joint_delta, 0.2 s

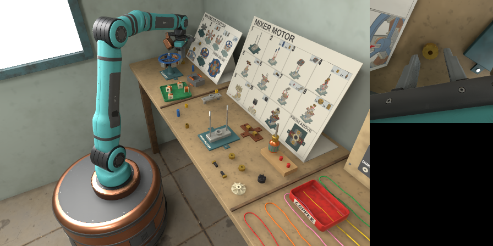R joints -61 16 92 0 72 -101, 423 650 44, 0 0 -100, -32 -95 0, 42. Camera 545 -952 802, -7 78 -63, 100 3 -7

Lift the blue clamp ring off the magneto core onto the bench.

R500462477500562455500
